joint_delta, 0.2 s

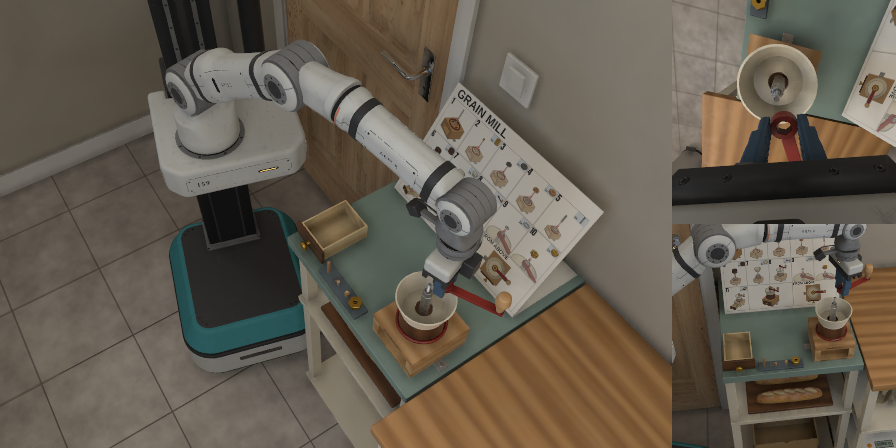R joints -28 50 49 0 81 -6, 678 333 236, -1 0 -100, -57 82 0, 29. Torso joints 545. Base. Camera 1183 -17 1224, -56 17 -81, 28 96 0

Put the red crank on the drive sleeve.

R509493510501497659471 B500500500
